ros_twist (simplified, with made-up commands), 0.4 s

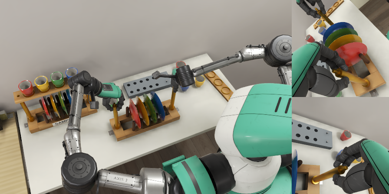R 477 17 1028, 0 1 -100, 89 -45 0, 10, tips 14 36 124, 24 61 125, 6 60 125, -10 42 56, -22 42 51. L 479 288 1025, -1 0 -100, 0 100 0, 9, tips 17 -35 123, 25 -59 126, 6 -59 125, -10 -43 56, -22 -42 51. Base. Camera -158 435 1946, 55 -25 -80, -39 -92 2

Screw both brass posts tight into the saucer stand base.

right_twist: {linear: {x: 0.003, y: 0.005, z: 0.000}, angular: {x: -0.01, y: 0.01, z: -1.83}}
right_gripper: {position: 0.000}
right_thumb: {thumb_x: 0.004, thumb_y: 0.000, thumb_z: 0.000}
right_index: {index_x: 0.000, index_y: 0.000, index_z: 0.000}
right_middle: {middle_x: 0.000, middle_y: 0.000, middle_z: 0.000}
right_ring: {ring_x: 0.000, ring_y: 0.000, ring_z: 0.000}
right_little: {little_x: 0.000, little_y: 0.000, little_z: 0.000}
left_twist: {linear: {x: 0.005, y: 0.000, z: 0.001}, angular: {x: -0.01, y: -0.01, z: -1.89}}
left_gripper: {position: 0.000}
left_thumb: {thumb_x: -0.003, thumb_y: 0.002, thumb_z: 0.003}
left_index: {index_x: 0.000, index_y: 0.000, index_z: 0.000}
left_middle: {middle_x: 0.000, middle_y: 0.000, middle_z: 0.000}
left_ring: {ring_x: 0.000, ring_y: 0.000, ring_z: 0.000}
left_little: {little_x: 0.000, little_y: 0.000, little_z: 0.000}
cmd_vel: {linear: {x: 0.000, y: 0.000}, angular: {z: 0.000}}
